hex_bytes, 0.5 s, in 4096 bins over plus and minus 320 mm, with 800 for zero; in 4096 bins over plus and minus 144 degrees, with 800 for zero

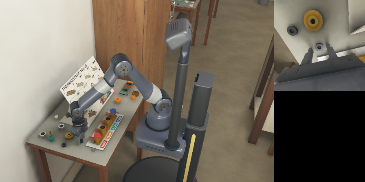R -293 1194 1151, 0 100 0, 33 0 94, 46. Base. Camera 1218, 2 59 81, 100 -3 0

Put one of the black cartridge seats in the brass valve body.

7FF8028267FC7FD800D88800800800
